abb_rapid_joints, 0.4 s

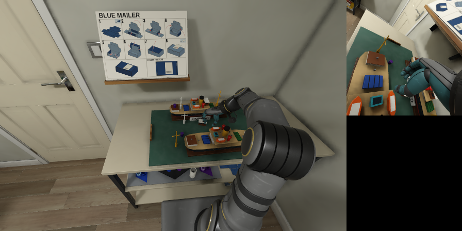R joints 28 12 4 101 39 63 -93, 465 -69 155, -1 -1 -100, 62 79 -2, 28, tips 12 19 104, 17 60 105, 3 60 105. Torso joints 468. Base. Head -5 44. Camera 22 152 645, 72 -6 -69, -8 -100 0
MoveAbsJ [27.6,12.1,3.9,101.4,38.8,62.8,-92.8], vmax, fine, tool0;
g_MoveTo 28.3;
Set_thumb [12.3,19.1,104.1];
Set_index [17.2,60.0,104.9];
Set_middle [3.3,60.1,105.4];
Set_torso [467.9];
Set_base [0.0,0.0,0.0];
Set_head [-4.7,43.5];

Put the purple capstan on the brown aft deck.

MoveAbsJ [18.0,19.7,10.5,104.5,41.9,46.2,-90.0], vmax, fine, tool0;
g_MoveTo 29.4;
Set_thumb [12.2,17.7,104.5];
Set_index [17.3,60.5,105.0];
Set_middle [3.3,60.4,105.5];
Set_base [0.0,-0.1,0.0];
